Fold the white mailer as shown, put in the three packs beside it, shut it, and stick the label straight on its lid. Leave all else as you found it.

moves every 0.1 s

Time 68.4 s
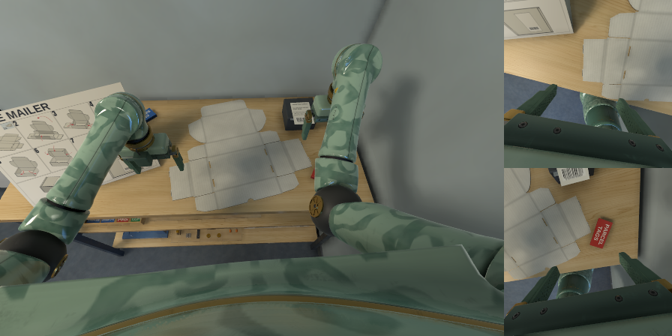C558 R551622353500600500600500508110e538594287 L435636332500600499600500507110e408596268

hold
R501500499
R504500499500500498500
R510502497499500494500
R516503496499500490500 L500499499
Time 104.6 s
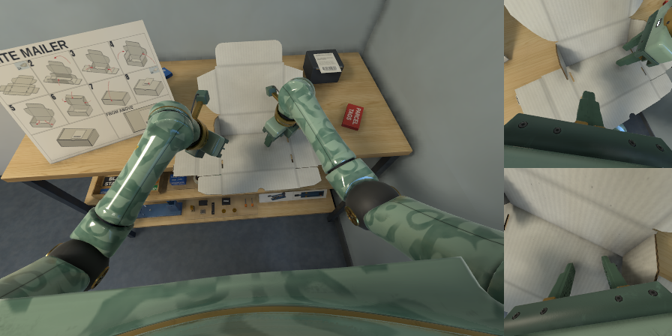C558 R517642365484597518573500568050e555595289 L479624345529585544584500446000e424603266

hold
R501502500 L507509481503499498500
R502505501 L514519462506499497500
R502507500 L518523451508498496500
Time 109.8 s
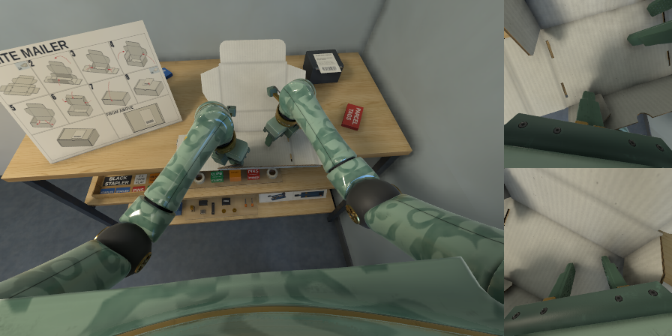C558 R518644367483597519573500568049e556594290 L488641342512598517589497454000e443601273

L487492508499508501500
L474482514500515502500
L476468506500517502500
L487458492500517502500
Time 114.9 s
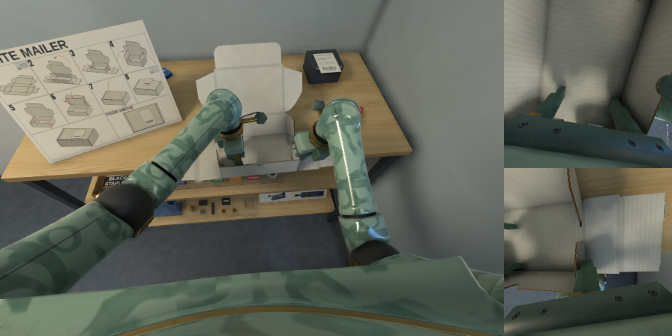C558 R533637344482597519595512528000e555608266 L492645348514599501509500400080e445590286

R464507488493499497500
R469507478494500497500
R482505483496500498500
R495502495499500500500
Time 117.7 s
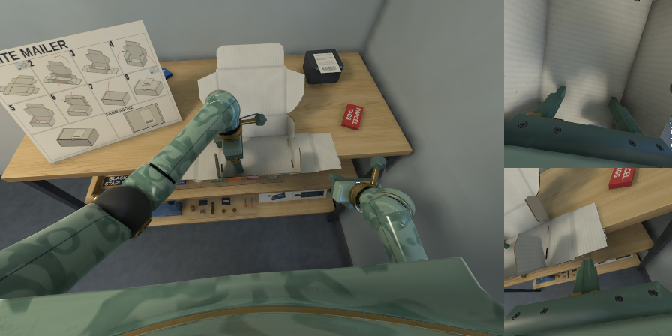C558 R559644330483564575598518507000e577607218 L491645347514599502505501400080e444590286

R511531511510502500500
R504533527
R500525538
R500512539500500500500
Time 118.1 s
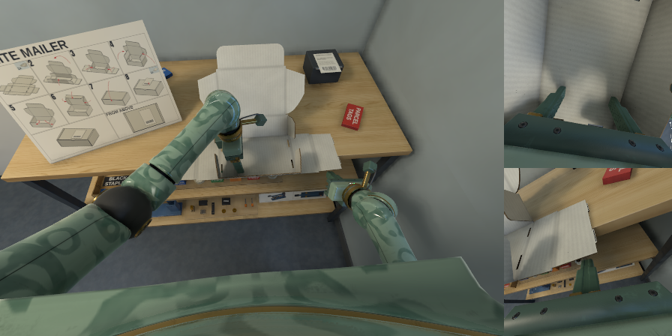C558 R561655341484559579598517507000e578608225 L491645347514599501505501400080e444590285

R502490526500500501500
R503472510
R500463501499500502500
R495461500499500504500
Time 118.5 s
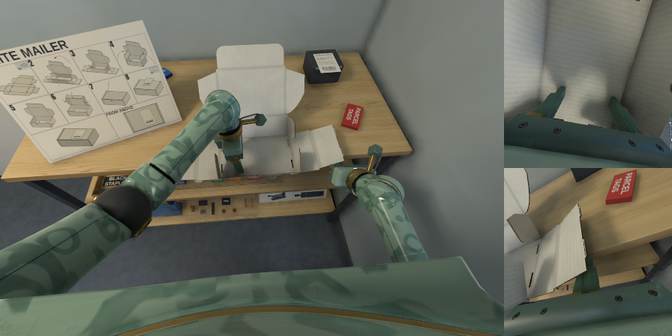C558 R561644345482559579598520507000e580609230 L491645347514599501505500400080e444590286

R491462500499500505500
R487463500499500505500
R481465500499500504500
R475468499498500504510
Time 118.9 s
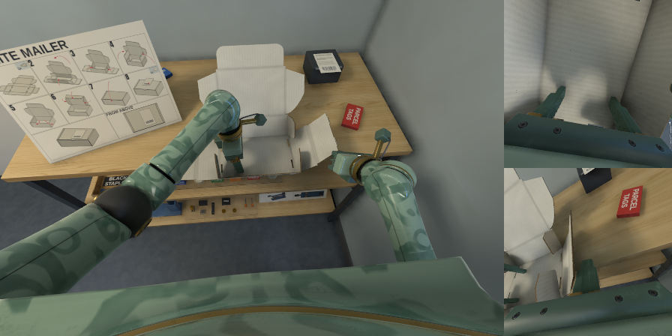C558 R556629345479559578596526507000e578609231 L491645347514599501505500400080e444590286

R472472499496499504500e480505511
R469474499495498505500
R467477498494498505500
R468481498494498504500
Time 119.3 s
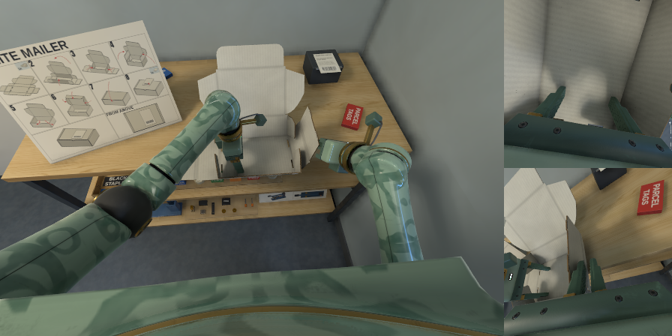C558 R543619344473563573594533507010e570611237 L491645347514599501505500400080e444590286

R479488499
R492495500
hold
hold
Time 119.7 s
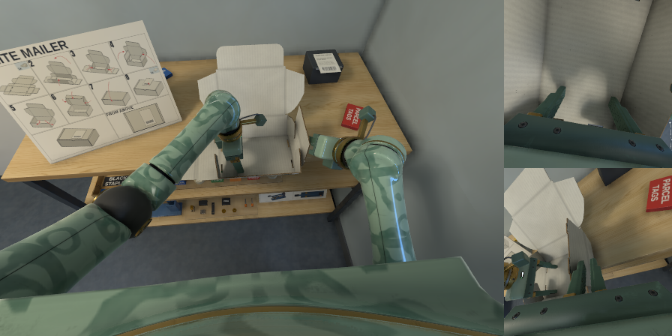C558 R540617344472564572594534507010e567612240 L491645347514599501505500400080e444590286

R518510502499500501500
R537521503497499501500
R545530504495498500500
R541533505492497500510 L498505498500500501521
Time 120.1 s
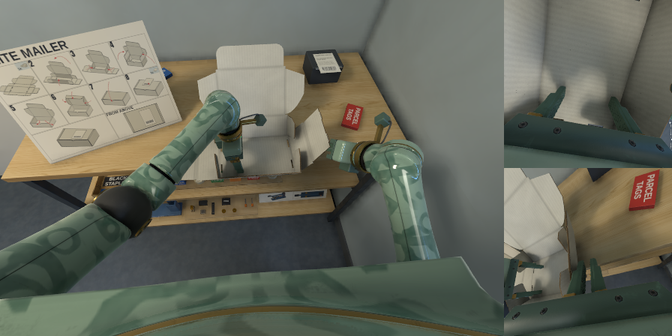C558 R553626345470567568594535507010e576610239 L491645347514599501505501400080e444590286

R531528508489496501500 L497489498
R522520511486495501500 L497470500
R513510513484494500500 L494455506500499501500
R507502513484494500500e512489542 L489453510500498502500
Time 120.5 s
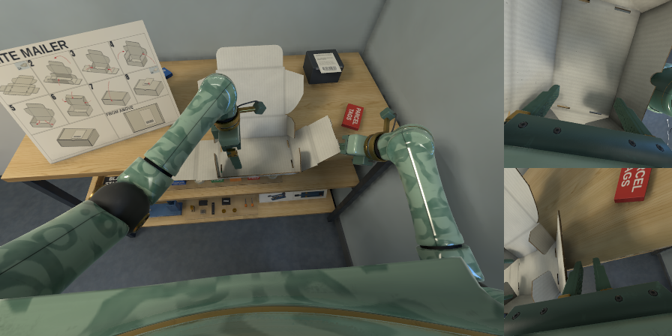C558 R562633350465579550593537507020e588606249 L489633348513599501506500400101e443589287

R503498509490496500500 L483458510499498502500
L476465507499498502500
L469481502500497502500
L467495498500495501500
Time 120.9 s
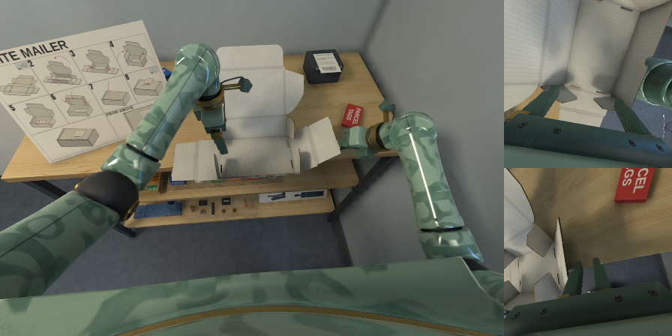C558 R562633351463582544592538507020e589604256 L479621350510599502510501400101e439586290

L477503497
hold
hold
hold
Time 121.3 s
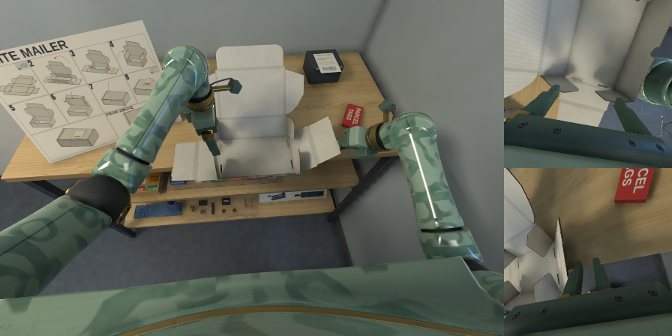C558 R562633351463582544592538507020e589605256 L475622350510599501512500401101e435587289

hold
hold
L500499499
R500499500
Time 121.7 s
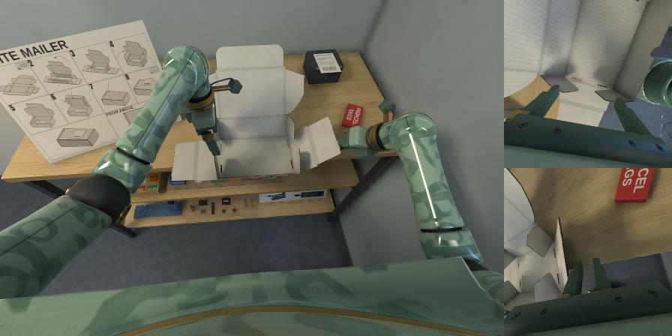C558 R562633351463582544592538507020e589605256 L475622349510599501512500401101e435587289

L499499499
hold
hold
R501492498 L499504499
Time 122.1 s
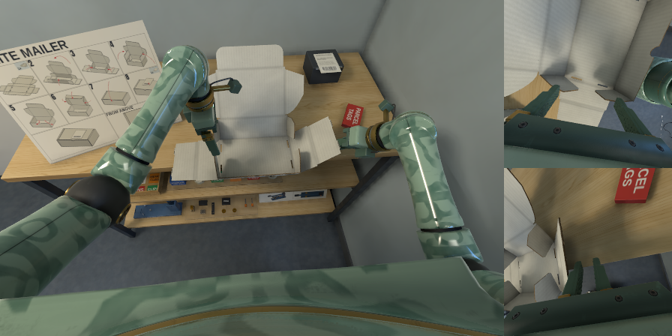C558 R562633351463582544592538507020e589604256 L475622349510599501512500401101e435587289

R502486497 L497509498
R502488497 L497512498
L499512498500501500500
L500510499
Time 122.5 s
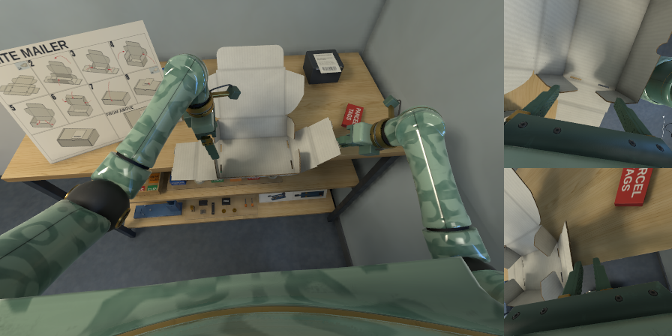C558 R563629350464582545592537507020e591604257 L474625349510599502511501401101e434588288

L501509499500500500479
L503511497
L506511495498501499474
L508513495
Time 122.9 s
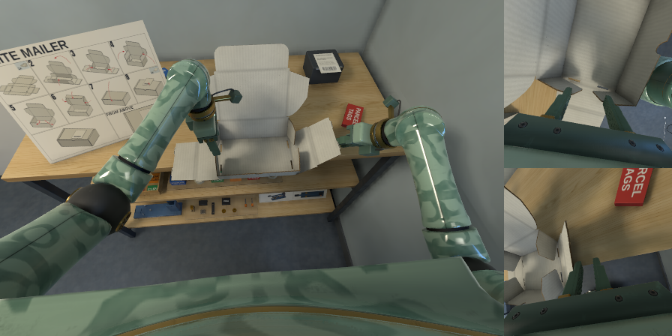C558 R563629350463582544592538507020e591604257 L475627348510599502511501401059e434589286

L510512497499500500471
L510515498
L509510500
L505509499
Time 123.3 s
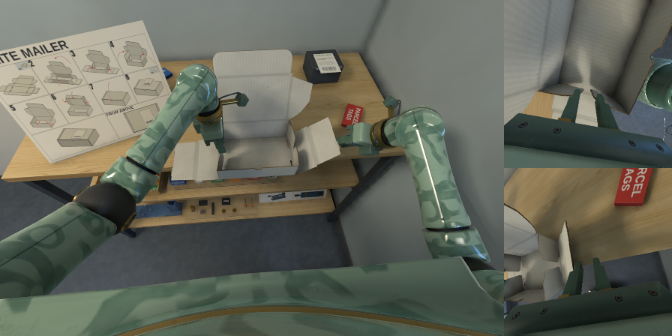C558 R563629351463582545592538507020e591604257 L479630348510599502511501401029e437590287

hold
hold
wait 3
R499500502
hold
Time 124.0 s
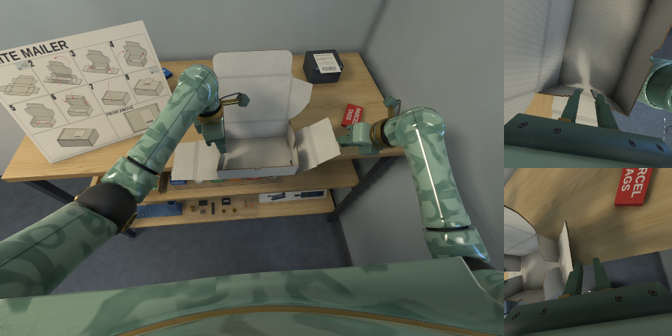C558 R563629351463582545592538507020e591604257 L479630348510599502511501401029e437589287

hold
hold
R488489499 L498509499499500500490
R476478498 L498511499
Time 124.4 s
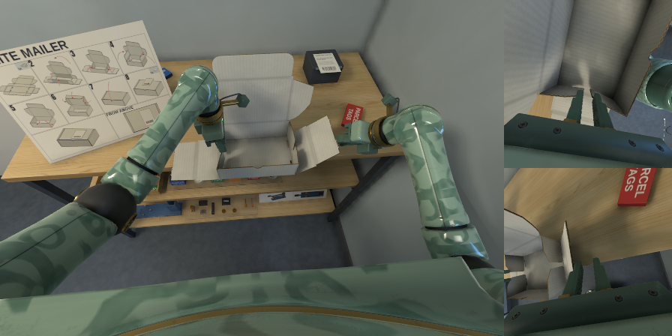C558 R560626350463582545592538507020e590604258 L479631348511599502511501401017e437590287

R469473497 L499509499
R468474498500501500510e489501513
R466479498499500499500e485501515
R463485498498499498540e483501516
